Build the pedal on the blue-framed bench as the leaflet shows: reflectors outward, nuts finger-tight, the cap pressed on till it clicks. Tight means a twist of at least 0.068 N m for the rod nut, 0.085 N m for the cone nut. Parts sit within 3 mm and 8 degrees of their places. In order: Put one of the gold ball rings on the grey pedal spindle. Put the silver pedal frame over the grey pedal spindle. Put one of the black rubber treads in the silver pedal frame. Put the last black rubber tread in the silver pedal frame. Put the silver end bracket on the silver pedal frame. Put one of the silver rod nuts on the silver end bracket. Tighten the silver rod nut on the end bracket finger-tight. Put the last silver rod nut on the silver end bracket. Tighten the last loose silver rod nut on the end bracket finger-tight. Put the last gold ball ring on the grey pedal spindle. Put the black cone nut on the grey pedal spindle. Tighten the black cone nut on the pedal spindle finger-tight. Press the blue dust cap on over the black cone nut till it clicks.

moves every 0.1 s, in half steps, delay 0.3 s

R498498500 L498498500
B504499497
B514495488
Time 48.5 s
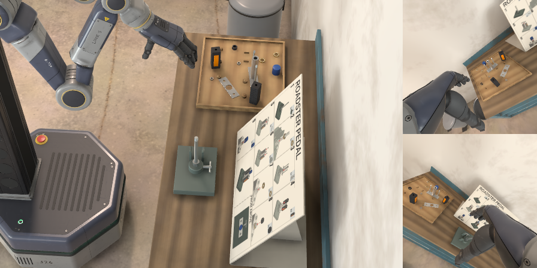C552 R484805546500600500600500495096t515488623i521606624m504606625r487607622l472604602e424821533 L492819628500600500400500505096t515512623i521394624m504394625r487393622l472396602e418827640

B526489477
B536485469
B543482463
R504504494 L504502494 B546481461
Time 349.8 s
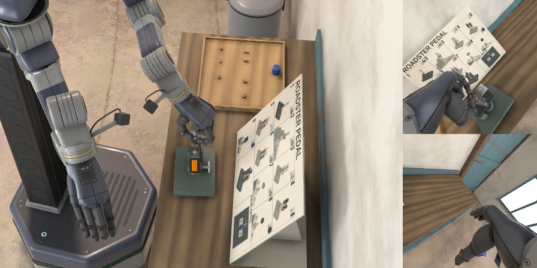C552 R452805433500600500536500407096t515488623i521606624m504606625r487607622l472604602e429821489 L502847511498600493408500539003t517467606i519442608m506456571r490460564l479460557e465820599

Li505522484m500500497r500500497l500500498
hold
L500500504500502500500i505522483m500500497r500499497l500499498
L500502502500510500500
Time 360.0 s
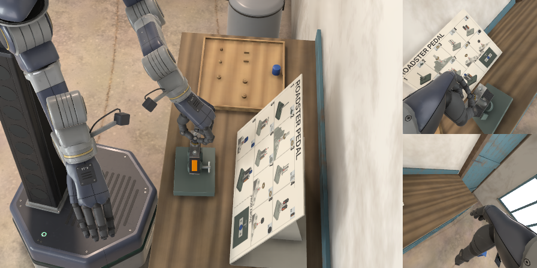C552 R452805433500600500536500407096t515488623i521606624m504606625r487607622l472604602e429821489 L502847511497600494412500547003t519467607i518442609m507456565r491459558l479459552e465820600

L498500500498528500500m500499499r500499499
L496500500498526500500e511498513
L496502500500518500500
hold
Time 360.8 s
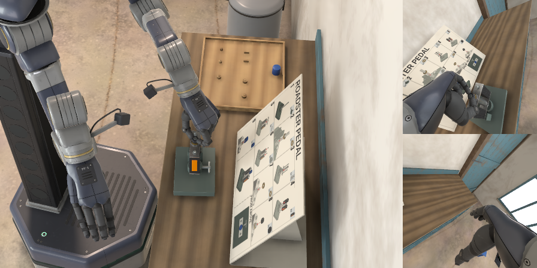C552 R452805433500600500536500407096t515488623i521606624m504606625r487607622l472604602e429821489 L502846511495600495431500573004t523467607i518442609m506455562r490458556l478458551e467820605

Lt500502500i500498500r500501500
Lt501504500i500496500
L498498502t500505501i499496500
Lt498502500i499494499m500501505r500500503l500501501
Lt496500500i499497499m500502507r500501504l501502505
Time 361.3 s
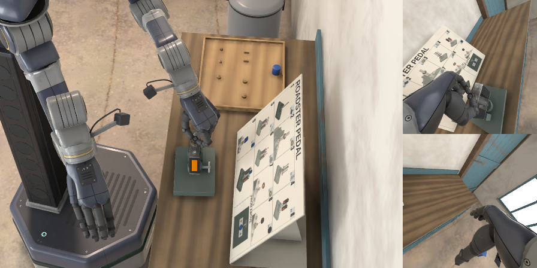C552 R452805433500600500536500407096t515488623i521606624m504606625r487607622l472604602e429821489 L502847510495600495432500573006t522468607i518440609m506455562r490458556l478458551e467820605

Lt496499499i500499499m500501508r500501507l500501504
Lt497499499m500500506l500501503
Lm500500505r500501504l500500502
L498498502r500500502
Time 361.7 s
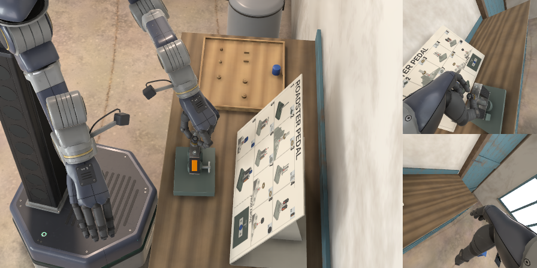C552 R452805433500600500536500407096t515488623i521606624m504606625r487607622l472604602e429821489 L502847510495600495432500573011t520472607i517434608m506456568r490459560l479460554e467820605

L498498502500494500500r500500502l500500502
L498498504500460500500
L498498504500432500500l500500502
L496498502500450498500
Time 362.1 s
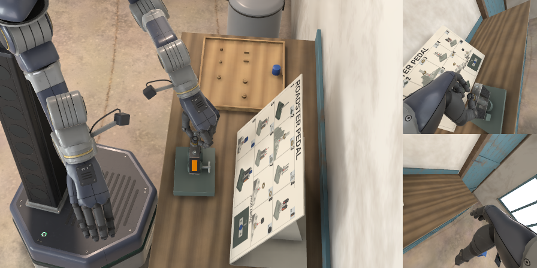C552 R452805433500600500536500407096t515488623i521606624m504606625r487607622l472604602e429821489 L502847510495600495431500573010t518471606i517435608m506457574r490460565l478460557e467820605

L498498502
Ll501501501
hold
Lt500503500i500498500
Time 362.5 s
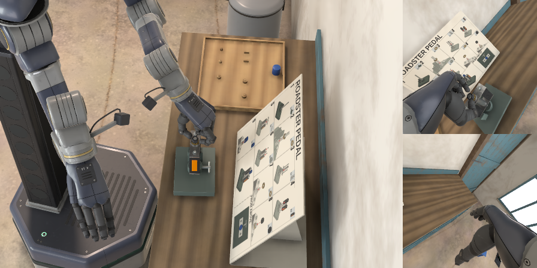C552 R452805433500600500536500407096t515488623i521606624m504606625r487607622l472604602e429821489 L501846510497600494411500545010t518471606i517435608m506457574r490460566l478460559e465820600

hold
hold
hold
L498494502
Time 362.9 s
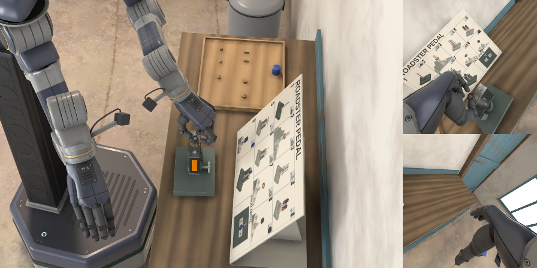C552 R452805433500600500536500407096t515488623i521606624m504606625r487607622l472604602e429821489 L502847511497600494411500545011t518472606i517434608m506457574r490460566l479461560e465820600

L498470502
L498444502
L498438502
L498444502t499500500
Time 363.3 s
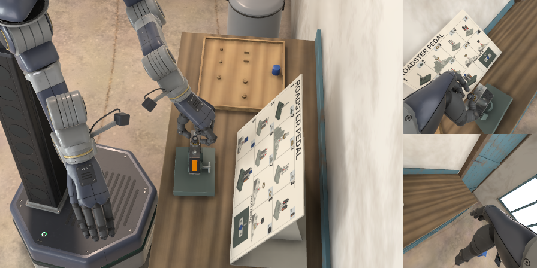C552 R452805433500600500536500407096t515488623i521606624m504606625r487607622l472604602e429821489 L502846511497600494411500545014t518474606i517433608m506457574r490460566l479461560e465820600

L500466502
hold
hold
hold
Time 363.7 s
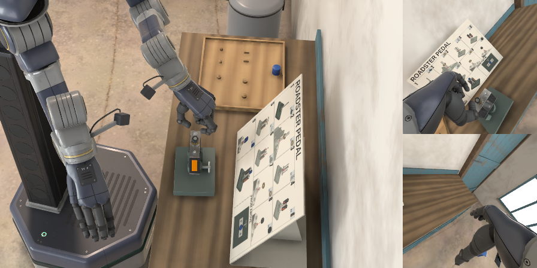C552 R452805433500600500536500407096t515488623i521606624m504606625r487607622l472604602e429821489 L501834511497600494411500545014t518474606i517433608m506456574r490460566l479461560e469817597

hold
Lt501502504i499496505m499500504
Lt501512514i500484515m499495523
L498498504t500526517i501471516m498472544
Lt500530512i506470509m499448543
Lt499526503i506480501m500450526
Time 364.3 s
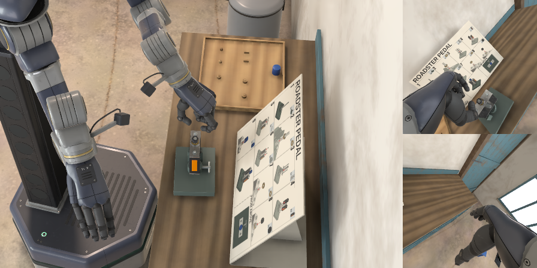C552 R452805433500600500536500407096t515488623i521606624m504606625r487607622l472604602e429821489 L502833511497600494411500545015t517474607i517432609m506457575r490460566l479461560e469817596

Lt498514499i505492499m503466506
Lt498507499i502497500m502483501
Lm501491500
hold
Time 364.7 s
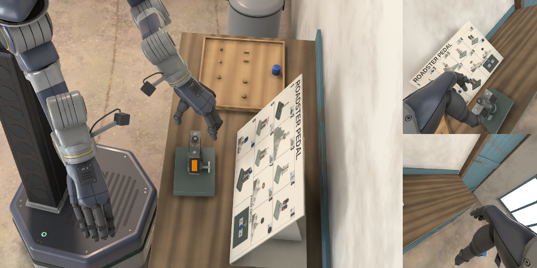C552 R452805433500600500536500407096t515488623i521606624m504606625r487607622l472604602e429821489 L502833511497600494411500545092t517508624i522396625m505406625r490460566l479461560e469817596

hold
L508510532500496500500t500492501i500512501m500508500
L520520565500492500500t500488501i500515501m500512500
L525526585500490500500t499485501i500513500m500512500
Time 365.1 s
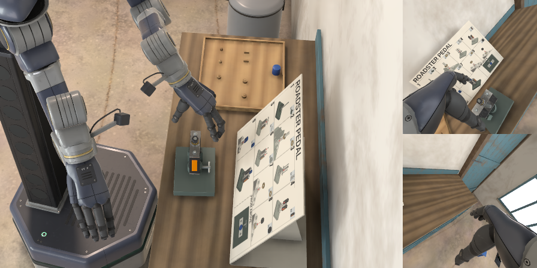C552 R452805433500600500536500407096t515488623i521606624m504606625r487607622l472604602e429821489 L502833511497600494411500545096t515512623i523394624m506394625r490460566l479461560e469817596

L527530595502490500500t499487500i501511500m500512500
L529532599502490500500t500487500i501512500m500512500
L529532597502490500500t500487500i500512500m500512500
L531532594502490498500t500488500i500506500m500512500
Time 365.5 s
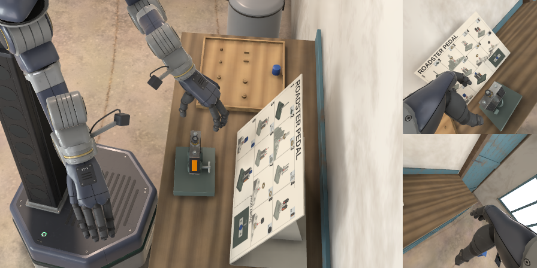C552 R452805433500600500536500407096t515488623i521606624m504606625r487607622l472604602e429821489 L505837522498600494409500541078t515501624i523409625m506405625r490460566l479461560e465822605

L533530594502490498500t500497500i500505500m500505500
L541530594502488500500t500498500m500505500
L547530590502488500500t500502500i500501500m500501500
L555530585502488500500t501491499i499504499m500506499r500500499l500500499
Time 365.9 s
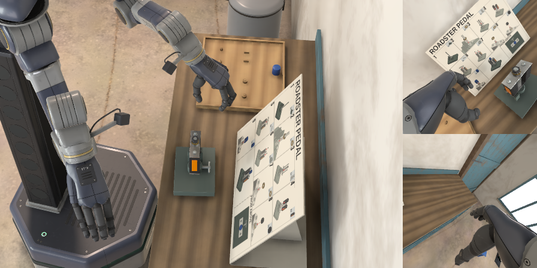C552 R452805433500600500536500407096t515488623i521606624m504606625r487607622l472604602e429821489 L512844544498600495406500534049t515485624i524422625m506420626r490460566l479461560e453828617

L561528581504490500500t500498500i500501500m500502500r500500501l500499500
L566526576502490500500t500492499i500505500m500505499r500500499l500500499e511498511
L570524574502488498500t500501500i500499500m500499500r500500501l500500501e521496511
L570524574502488498500i500499500
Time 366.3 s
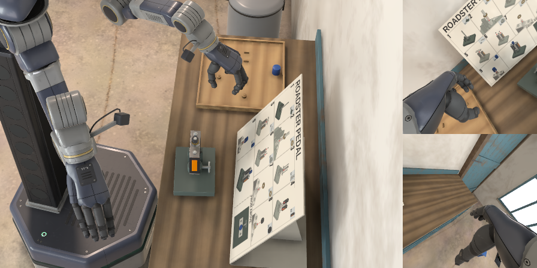C552 R452805433500600500536500407096t515488623i521606624m504606625r487607622l472604602e429821489 L525852566499600496403500524039t515480624i523426625m506426625r490460565l479461559e445830622

L568524574502490500500
L570524574502490500500
L570524572502488498500
L570526572502488498500
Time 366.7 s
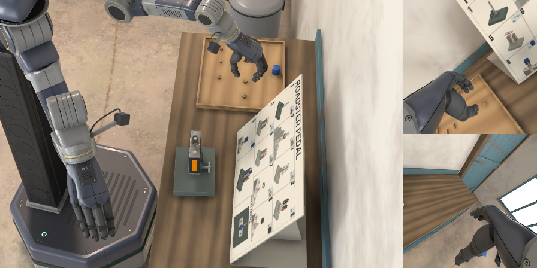C552 R452805433500600500536500407096t515488623i521606624m504606625r487607622l472604602e429821489 L541858582499600498401500516038t515479624i524426625m506426625r490460566l479461560e450829624

L566530568502490498500
L547538552502492498500
L526542529
L509526512
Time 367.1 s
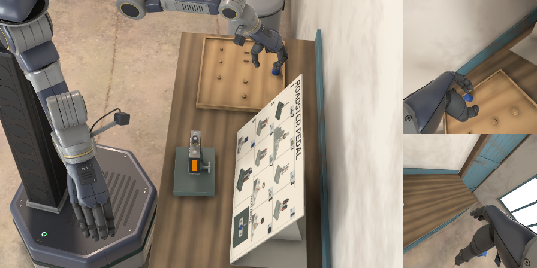C552 R452805433500600500536500407096t515488623i521606624m504606625r487607622l472604602e429821489 L555863596499600499400499509039t515480624i524426625m506426625r490460566l479461560e457827625

hold
hold
L498500500
hold
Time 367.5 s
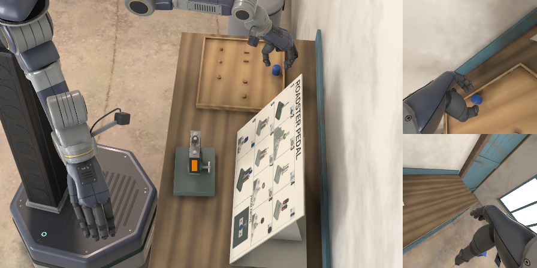C552 R452805433500600500536500407096t515488623i521606624m504606625r487607622l472604602e429821489 L563871604500600500400500505039t515480624i524426625m506426625r490460566l479461560e461825626

hold
L498508500
L498518498
L498520498
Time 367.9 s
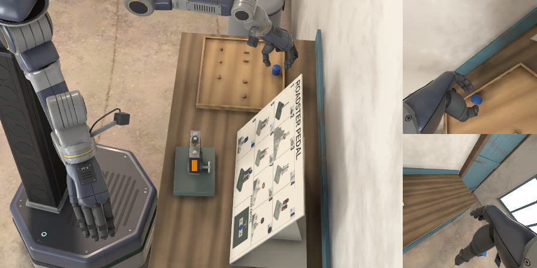C552 R452805433500600500536500407096t515488623i521606624m504606625r487607622l472604602e429821489 L562871604500600500400500505039t515480624i524426625m506426625r490460566l479461560e461825626

L500516500
hold
hold
hold
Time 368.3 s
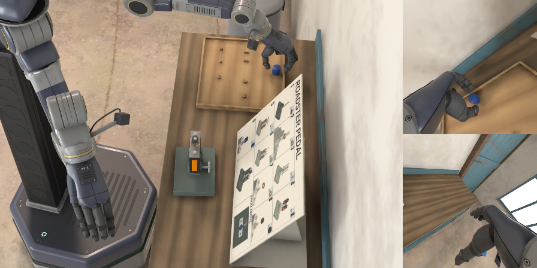C552 R452805433500600500536500407096t515488623i521606624m504606625r487607622l472604602e429821489 L563874604500600500400500505039t515480624i524426625m506426625r490460566l479461560e461825626

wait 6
Lt500496500i500505500m500504500
hold
Li500505500m500504500
Lt500497500i500505500m500504500
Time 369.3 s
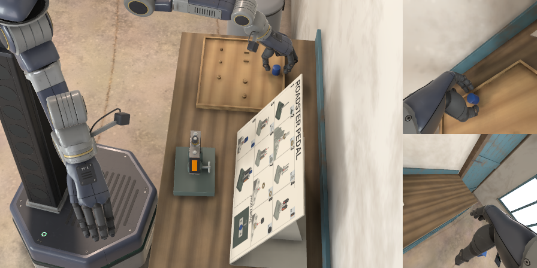C552 R452805433500600500536500407096t515488623i521606624m504606625r487607622l472604602e429821489 L563875604500600500400500505039t515480624i524426625m506426625r490460566l479461560e461825626

Li500504500m500504500
Lt499497500i500505500m500504500
Lt499497500i500505500m500504500
Lt500497500i500505500m500504500
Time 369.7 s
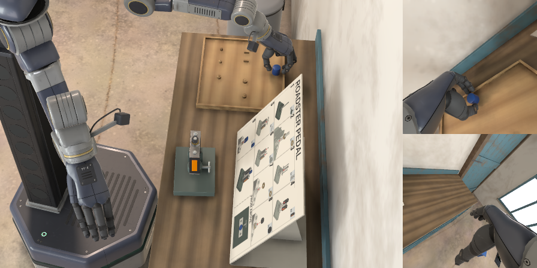C552 R452805433500600500536500407096t515488623i521606624m504606625r487607622l472604602e429821489 L563875604500600500400500505028t516476624i524433625m506431625r490460566l479461560e461825626

Lt500497500i500505500m500504500
Lt500501500i500500499m500504500
L498500500i500499500m500502500
Lt501489497i499506498m500503498r500500499l500500499
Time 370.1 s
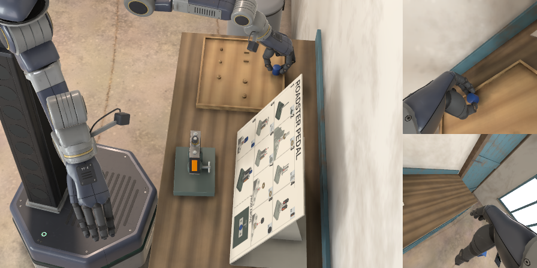C552 R452805433500600500536500407096t515488623i521606624m504606625r487607622l472604602e429821489 L563875604500600500400500505020t515473624i524439626m506436625r490460566l479461560e461825626

Lt502478494i498511497m500507496r500500497l501500497
Lt502482495i499509497m500506497
Lt502482495i498509497m500507497r500500497l501500497
Lt502482495i498510497m500508497r500500497l501500497
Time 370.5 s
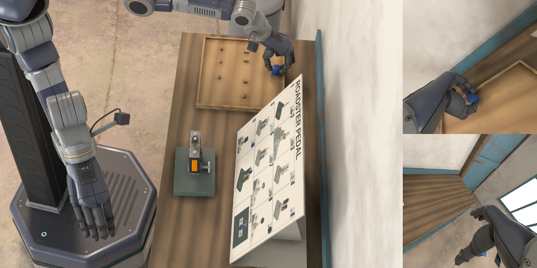C552 R452805433500600500536500407096t515488623i521606624m504606625r487607622l472604602e429821489 L563875603500600500400500505019t515472624i524439625m506438625r490460566l479461560e461825626

L498486500
L498462500r500500497l500500498
L500458502m499508497r500500497l500500498
L500478502
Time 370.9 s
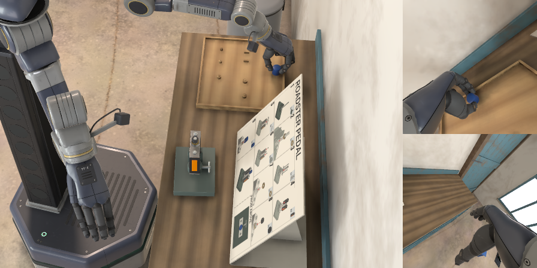C552 R452805433500600500536500407096t515488623i521606624m504606625r487607622l472604602e429821489 L563875603500600500400500505017t515471624i524440625m507438625r491460562l480461556e461825626

Lr499499497l500499498
hold
hold
L481488477r500499499l500499499
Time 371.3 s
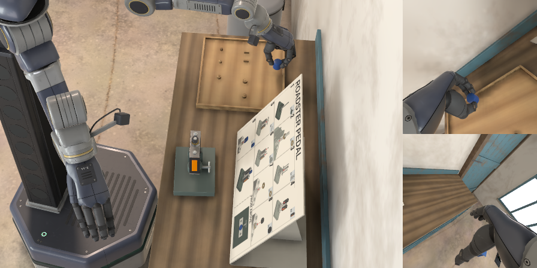C552 R452805433500600500536500407096t515488623i521606624m504606625r487607622l472604602e429821489 L563869603500600500400500505017t515471624i524440625m506438625r491460559l479461553e461825626

L463476450
L452472433
L448468425498500500500t503479493i498512495m500509496r500498499l500499499
L446466421t503478492i498513495m500510496
L448466421t503475491i498514495m500511495
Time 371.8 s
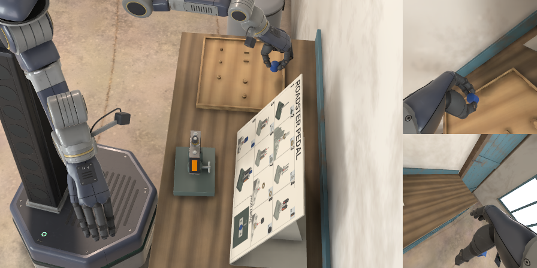C552 R452805433500600500536500407096t515488623i521606624m504606625r487607622l472604602e429821489 L559867598500600500400500505017t515471624i524440625m506438625r490459557l478459552e459826625

L448468423t503474490m499512495e503498490
L446466423498500502500i497514495
L446466423
L448466423
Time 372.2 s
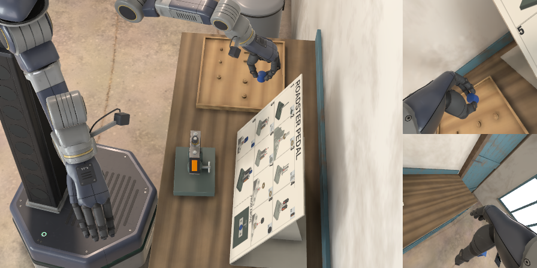C552 R452805433500600500536500407096t515488623i521606624m504606625r487607622l472604602e429821489 L546859578500600499400500505016t515471624i525440625m506438625r490457556l478458551e455827621

L448466421498500500500
L448466421
L446466423
L446466423
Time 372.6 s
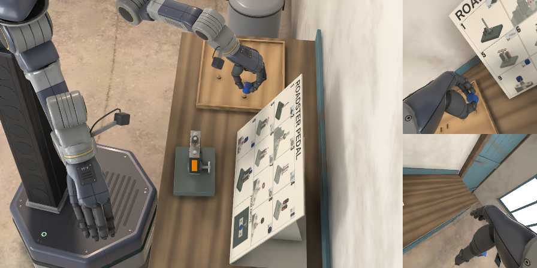C552 R452805433500600500536500407096t515488623i521606624m504606625r487607622l472604602e429821489 L534851560500600498400500505016t515470624i524440625m505438625r490457556l478458551e458826617

L446466423498500502500
L446466423
L448466423t503476491i497515494
L448466423498500500500
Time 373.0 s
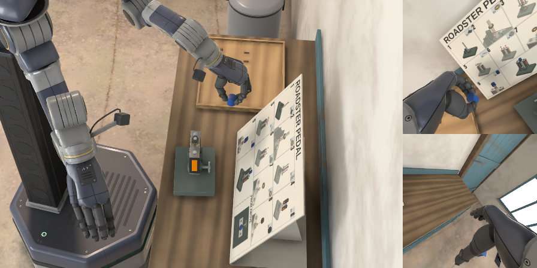C552 R452805433500600500536500407096t515488623i521606624m504606625r487607622l472604602e429821489 L524845544500600498400500505016t515470623i524440625m505438625r490457556l478458551e462824610

L446466425e519468443
L448468427
L456478436
L463490450498502500500
